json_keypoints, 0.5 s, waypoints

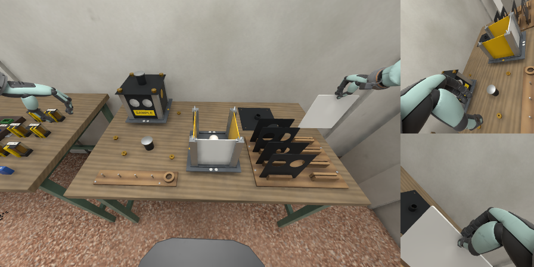R 646 -534 1069, 17 -1 -98, 99 0 17, 0, tips 12 34 103, 18 42 105, 2 44 104. L 438 425 1123, 0 0 -100, -82 57 0, 34, tips 13 -16 104, 18 -63 106, 3 -62 105. Base. Head 2 42. Camera 128 3 1394, 67 2 -74, 3 -100 0
{"right": {"points": [625.6, -533.6, 1187.1, 636.5, -534.4, 1067.1, 656.2, -534.4, 1070.6], "thumb": [12.3, 34.2, 103.4], "index": [17.6, 42.4, 105.4], "middle": [2.4, 43.6, 104.4]}, "left": {"points": [438.6, 424.8, 1242.6, 416.1, 440.6, 1122.7, 460.5, 409.8, 1122.5], "thumb": [12.8, -15.9, 104.3], "index": [17.6, -63.1, 105.9], "middle": [3.3, -62.2, 105.0]}, "base": [0.0, 0.0, 0.000], "head": [0.033, 0.730]}

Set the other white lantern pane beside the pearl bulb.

{"right": {"points": [625.6, -533.7, 1265.8, 636.3, -534.4, 1145.9, 656.1, -534.4, 1149.3], "thumb": [19.7, 73.0, 75.5], "index": [14.6, 14.0, 86.5], "middle": [4.9, 29.7, 96.2]}, "left": {"points": [438.4, 425.2, 1242.6, 416.0, 440.8, 1122.7, 460.5, 409.9, 1122.6], "thumb": [13.2, -15.6, 104.4], "index": [17.5, -63.1, 105.9], "middle": [3.4, -62.0, 105.0]}, "base": [0.0, 0.1, 0.000], "head": [0.035, 0.729]}
